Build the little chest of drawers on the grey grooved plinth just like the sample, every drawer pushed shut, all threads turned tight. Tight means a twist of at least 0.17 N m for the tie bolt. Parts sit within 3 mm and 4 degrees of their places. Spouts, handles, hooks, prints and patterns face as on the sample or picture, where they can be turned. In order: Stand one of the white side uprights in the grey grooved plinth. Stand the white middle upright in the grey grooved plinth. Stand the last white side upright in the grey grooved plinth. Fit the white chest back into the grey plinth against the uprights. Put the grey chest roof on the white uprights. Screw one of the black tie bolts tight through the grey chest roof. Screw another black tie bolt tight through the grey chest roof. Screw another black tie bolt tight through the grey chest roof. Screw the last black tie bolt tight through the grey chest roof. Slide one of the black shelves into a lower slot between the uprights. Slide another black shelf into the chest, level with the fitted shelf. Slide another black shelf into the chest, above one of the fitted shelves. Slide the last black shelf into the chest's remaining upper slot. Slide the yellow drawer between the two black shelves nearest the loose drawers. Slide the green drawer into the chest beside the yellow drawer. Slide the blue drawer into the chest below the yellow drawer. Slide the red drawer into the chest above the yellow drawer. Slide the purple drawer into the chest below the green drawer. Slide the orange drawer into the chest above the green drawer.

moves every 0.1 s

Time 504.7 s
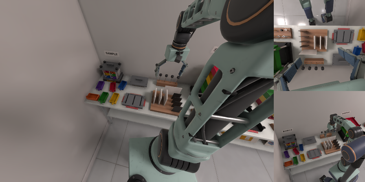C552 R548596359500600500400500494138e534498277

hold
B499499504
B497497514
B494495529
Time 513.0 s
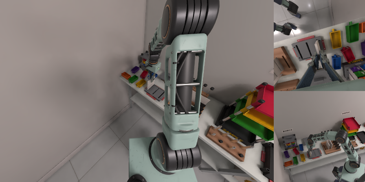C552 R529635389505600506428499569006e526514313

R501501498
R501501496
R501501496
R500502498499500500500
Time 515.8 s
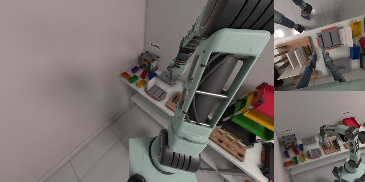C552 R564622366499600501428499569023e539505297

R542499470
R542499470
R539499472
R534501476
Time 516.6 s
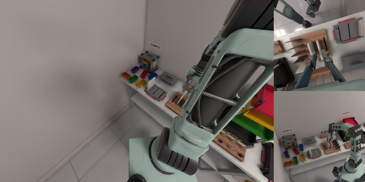C552 R586624351500600500428500570023e546503292

hold
hold
hold
R499509500499500500500
R499518500
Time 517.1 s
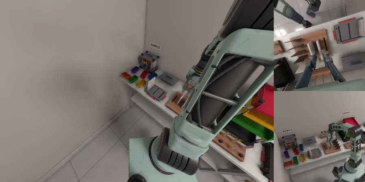C552 R586626351500600499428500570024e546504293

R499525501
R499526500
R500523500
R500517500
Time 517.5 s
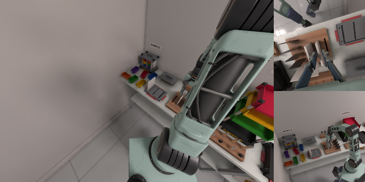C552 R586636351500600499428501570023e548507299

R500509500
hold
hold
hold
R500499500500500500476
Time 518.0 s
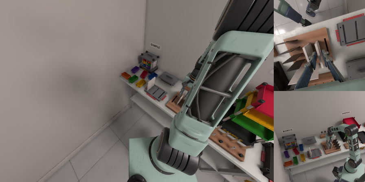C552 R586638351500600499428501570023e549508300

hold
hold
hold
hold
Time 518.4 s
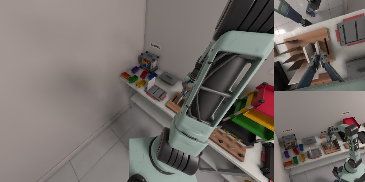C552 R586638351500600499428501570007e549507300

hold
R500496500
R499489500
R498478501
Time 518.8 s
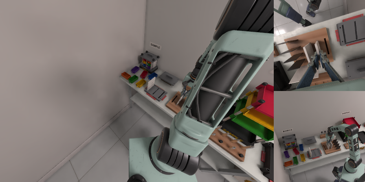C552 R585636351500600499428501570006e548507298

R495468503
R485470509
R470484518501500499500
R460497525502500498500
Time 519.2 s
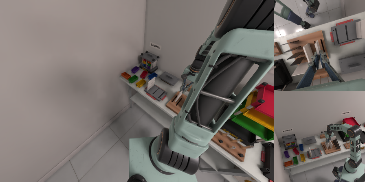C552 R579626355500600500428500570006e543504294

R456501527502500498500
R457500526502500499500
R457500527502500499500
R457500526502500499500
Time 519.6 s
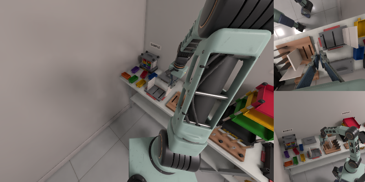C552 R560626367503600502428501570006e537504297

R458500526503500499500
R460502524
R465505522502500499500
R475509516
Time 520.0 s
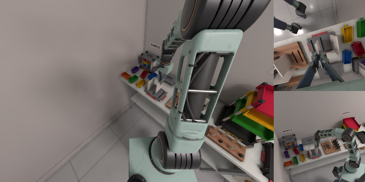C552 R543627377505600505429501570006e531507302

R488510507
R497508502
R500504500
hold
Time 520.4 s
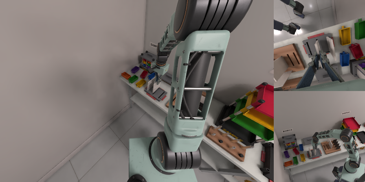C552 R540631379505600505429500570006e530508305

hold
hold
hold
R501504499500499500500
R501509499
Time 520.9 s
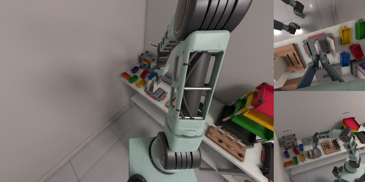C552 R540632379505600505428500569006e530508305

R500509499
R500506499
hold
R501501498
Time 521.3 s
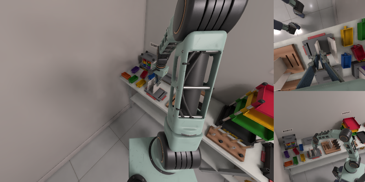C552 R540635378505600505428500569006e530509307

R502500497
R502500496
R501501497
R500503499498499500500
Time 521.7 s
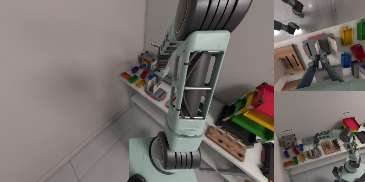C552 R540635378504600506428499569006e531509306

R502507503495499503500
R504508506493500505500
R503506504495500504500
R501502501
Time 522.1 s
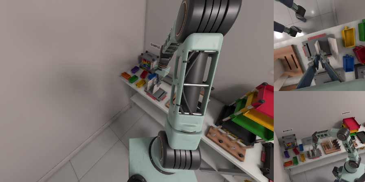C552 R541637379499600499428500569006e534512311

hold
hold
R500501500500500500517
hold
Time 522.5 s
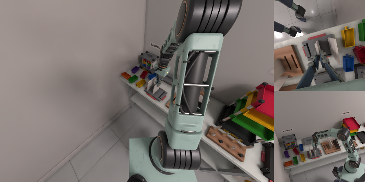C552 R541638379499600500428499569010e534512312

hold
hold
R500500500
hold
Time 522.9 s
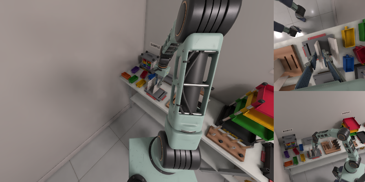C552 R541638379499600500428499569023e534512312

hold
R500491500
R501480499
R505467496
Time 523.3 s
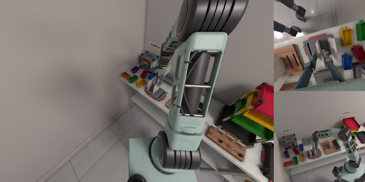C552 R542632379499600500428499569023e534511309

R513462491
R527473482
R539490473
R546499469499501499500
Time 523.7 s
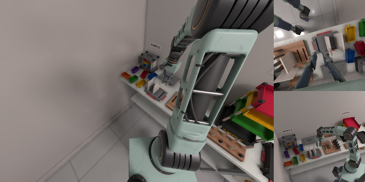C552 R554623370499600500428499569023e536506299

R546499468
R546499468
R545499469
R546499469
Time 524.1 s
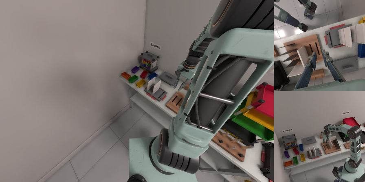C552 R574622357499600500428500570023e541503292

R544498469
R543498470
R537500474
R525505483
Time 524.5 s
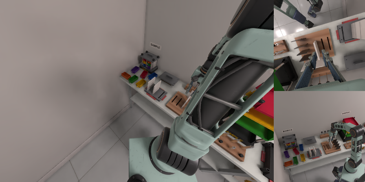C552 R591622345499600500428499570023e545502289

R513508492
R505506497
R501502499
hold
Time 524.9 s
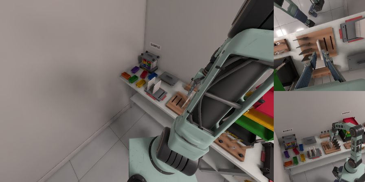C552 R593624344500600500428500570023e547503289

hold
hold
R500509501
R499518501500501500500
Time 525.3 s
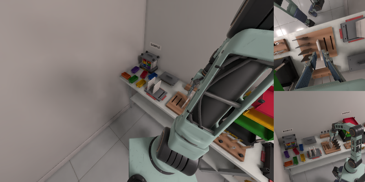C552 R593627344500600500428500570024e547503290

R499525501
R499527501e511507512
R500524501
R501517500
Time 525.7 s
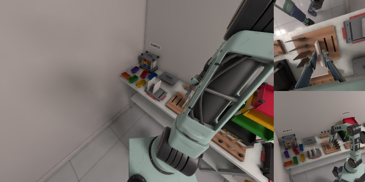C552 R593637344500600499429500570023e551506295

R500508500
hold
hold
R500500500500500500476
hold
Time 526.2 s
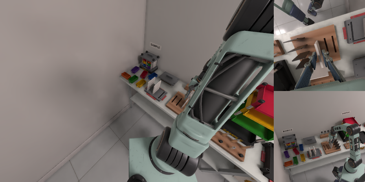C552 R593638344500600500429500570023e552507297

hold
hold
hold
hold
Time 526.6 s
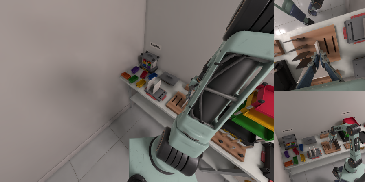C552 R593638344500600500429500570007e552507297

R500499500
R500491499
R499481500
R495471504
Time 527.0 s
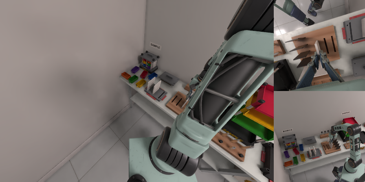C552 R593635344500600500429500570006e551505294

R489469510500498500500
R483479516500488500500
R478492518500476500500
R480500516499466500500
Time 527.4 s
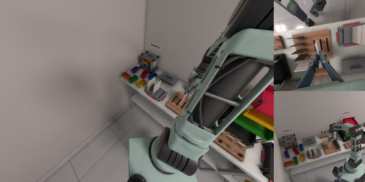C552 R586626350500600500417500556006e547503291

R483500512500461500500
R485500509500460500500
R485500509500460500500
R485500510500460500500
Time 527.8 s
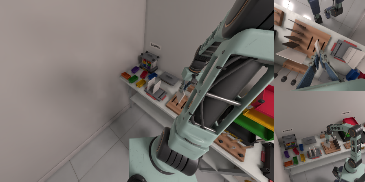C552 R579626354501600500400501500006e547503292

R485500510500460500500
R485500509500460500500
R485500509500460500500
R485500510500460501500
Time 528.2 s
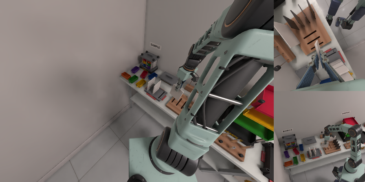C552 R573626358501600500418501443006e547504292

R485500510500460501500
R485500509500460502500
R485500509500459503500
R485500509499460503500
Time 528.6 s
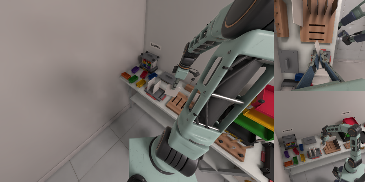C552 R566626363498600500465499406006e549505294

R485500509499460503500
R485500510500460503500
R485500509500460503500
R485500509500461502500
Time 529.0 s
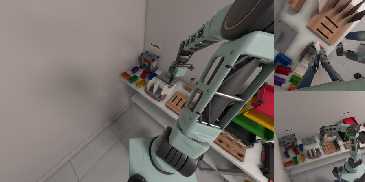C552 R559626367494600496524498403006e552507297

R486501509500462502500
R488503508500467503500
R490506506500475503500
R494509503500485501500
